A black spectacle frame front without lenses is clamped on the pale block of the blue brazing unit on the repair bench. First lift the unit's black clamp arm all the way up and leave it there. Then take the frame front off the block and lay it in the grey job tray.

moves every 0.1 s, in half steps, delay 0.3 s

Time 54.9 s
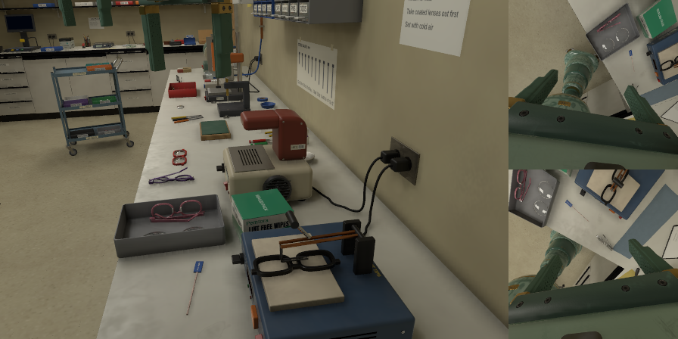C523 R478522382500600500581500442110e452447316 L420508445500600500581500441110e351461465

hold
R501500498
R509504494501504498500e504512493
R524510488503512495500e511528480
R540518479505520495500e519546470 L498498499
R553530474504526493500e526564464
R561544472506532490500e531584461
R565556473506536490500e532600465
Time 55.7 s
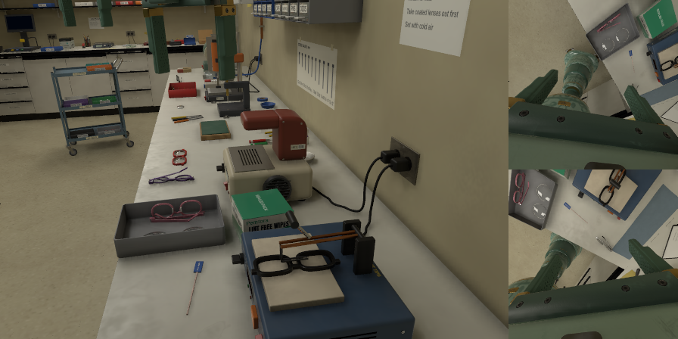C523 R480523380502600501579500439110e453450314 L420508445500600499581500441110e351461465

R565568479506538490500e532614473 L500500500
R561580490505540488500e531624486
R555584504505542488500e529628501
R546584517505540488500
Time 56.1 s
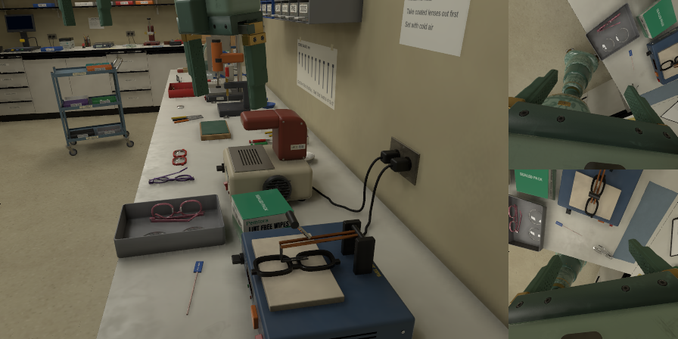C523 R493531374508600505563499423110e459467306 L420508445500600500581500441110e351461465

R534580528505536488500e516618523
R524572537505532488500e513598536
R516556543505526488500
R508544539503520489500
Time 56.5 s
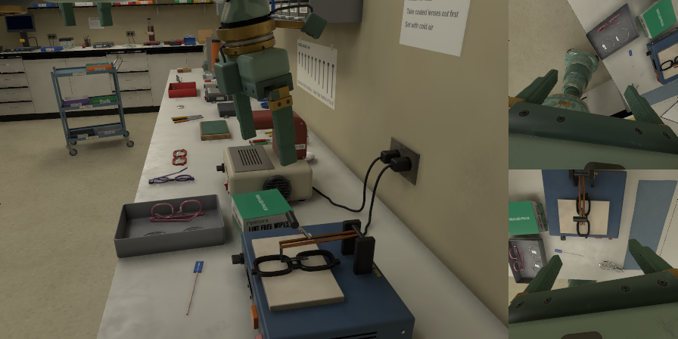C523 R505549374516599505538499408110e465494306 L421508445500600500581500441110e351461465

R504530532502514491500
R503516518501508496500
hold
R498500501
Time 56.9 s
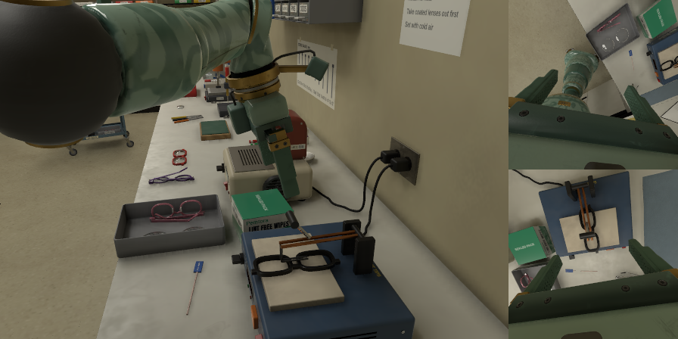C523 R509562382524597504519500402110e467511313 L421508445500600500581500441110e351461465

hold
hold
hold
hold
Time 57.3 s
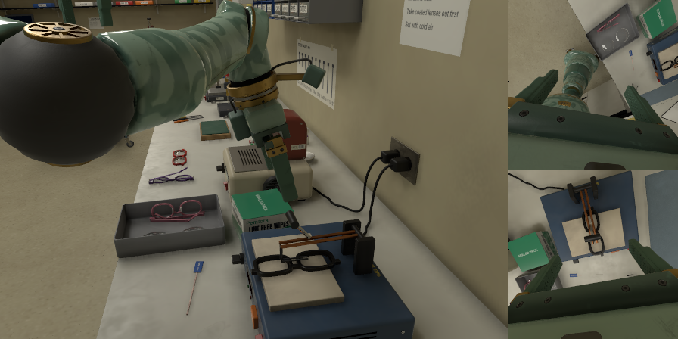C523 R509564384525597504515500401110e467515316 L420508445500600500581500441110e351461465

R511532501502500499462
R522566505502500499460
R525584508500500500469
R524578506500500500493
R516560504
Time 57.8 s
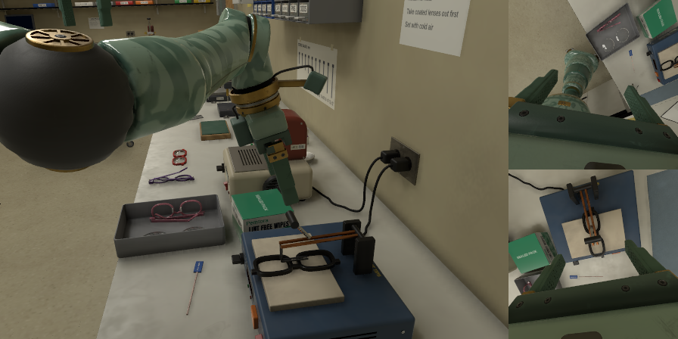C523 R510569384526597504515500401084e467516316 L420508445500600500581500441110e351461465

R509538502
R504520501
R502510501
hold
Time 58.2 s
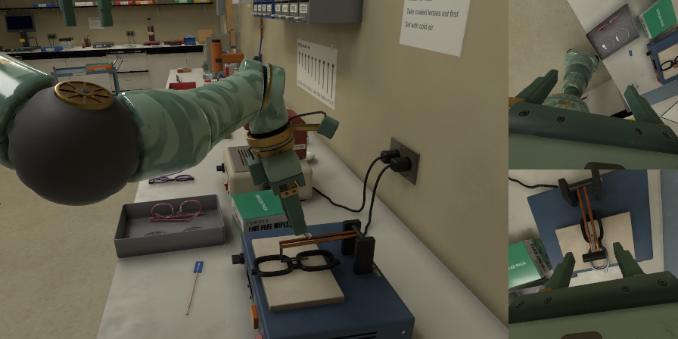C523 R515583385525597504515500401064e466525320 L421508445500600500581500441110e351461465

hold
R498498501500500500460
R498498499500500500460
R500500500500500500460
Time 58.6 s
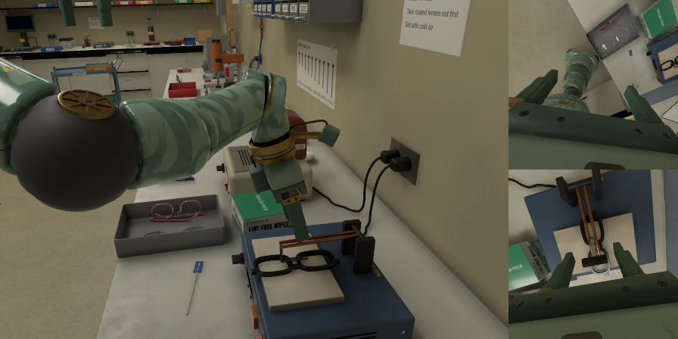C523 R516585385526597504515500401064e465527321 L421508445500600500581500441110e351461465

R499500502500500500490
R499498502500500500490
R503488503501500502490
R509474504501500504500
R520458505501500504500
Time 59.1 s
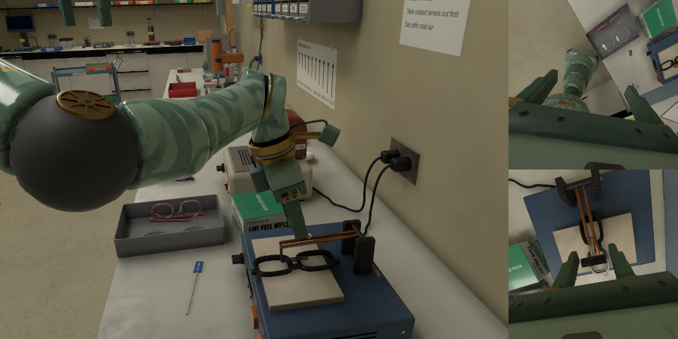C523 R516585385526597504515500401049e465527321 L420508445500600500581500441110e351461465

R529444507499498504500
R539442508500498506500
R546446511500500508500
R555450512500500506500
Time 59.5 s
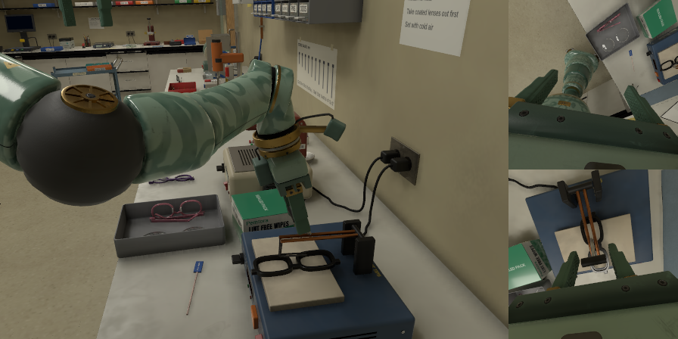C523 R517582385523597504515500401049e466526323 L420508445500600500581500441110e351461465

R559458513500500506500
R559466513498500507500
R557474512498500507500
R551482512500500506500
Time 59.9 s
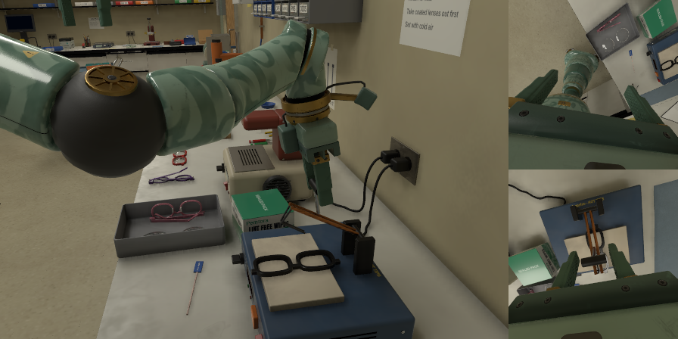C523 R526571387517599503516500401049e470523332 L420508445500600500581500441110e351461465

R542486512501502504500
R534490510501502502500
R523492508501500502500
R512492507500500500500
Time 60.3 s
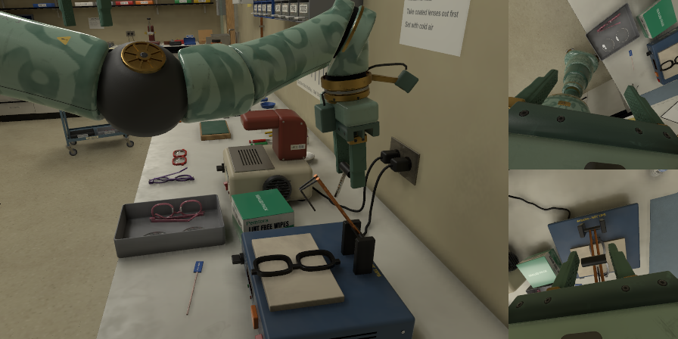C523 R538566388510599502516500401049e472519348 L420508445500600500581500441110e351461465

hold
hold
R501494504
R501496504500500500519
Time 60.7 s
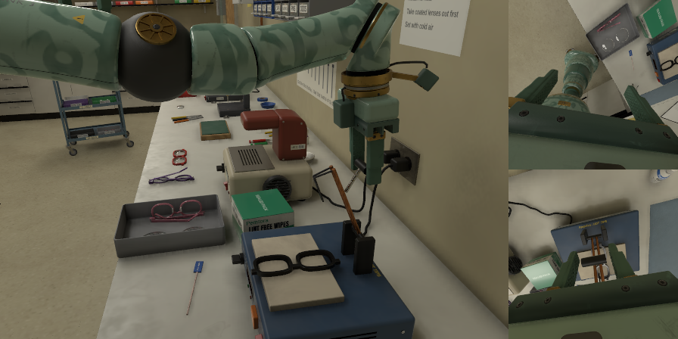C523 R543566389508600502516500401049e473514358 L421508445500600500581500441110e351461465

hold
hold
hold
R495500495500500500505
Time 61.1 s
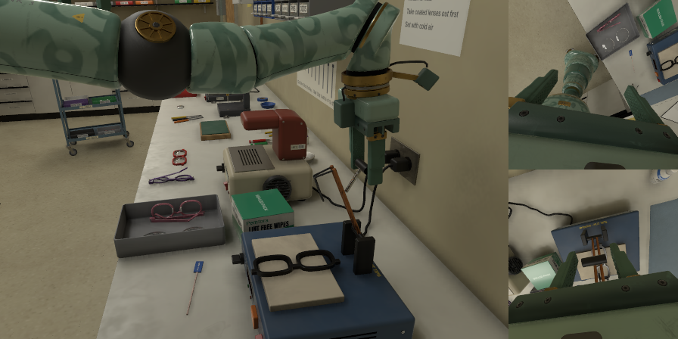C523 R543565390508600502516501401067e473513358 L420508445500600500581500441110e351461465

R473500493
R448500491
R426498484
R411498482500502500503
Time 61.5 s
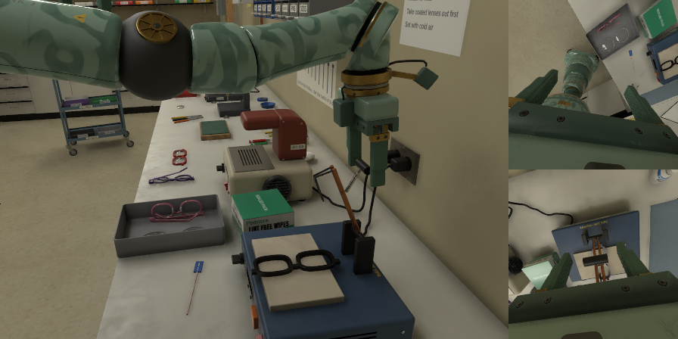C523 R542565390508600502516500401073e473513358 L421508445500600500581500441110e351461465

R402500482
R400506483
R405522484501500504500
R413542485
